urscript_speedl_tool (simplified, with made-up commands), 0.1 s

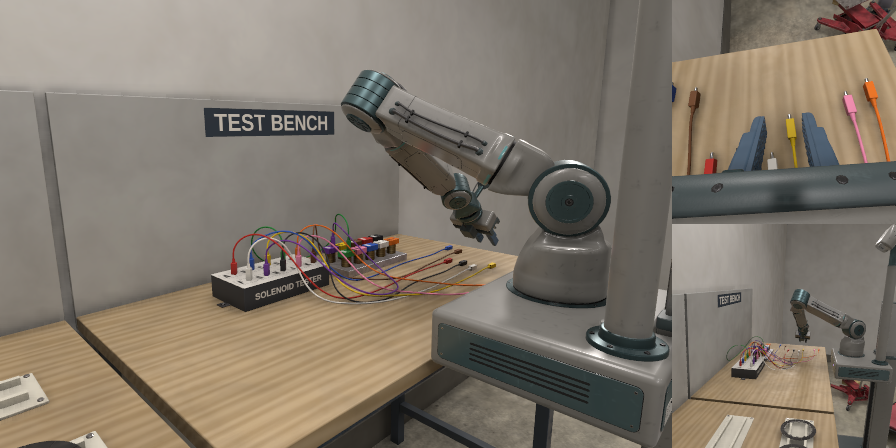R 408 290 1209, 55 66 52, 66 4 -75, 34. Base. Camera 377, 0 20 98, 100 1 0

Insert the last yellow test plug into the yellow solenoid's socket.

speedl(in_tool([-0.073, 0.001, 0.058, 0.04, 0.30, -0.19]), a=5)
rq_move(177)
set_base([0.000, 0.000, 0.00])
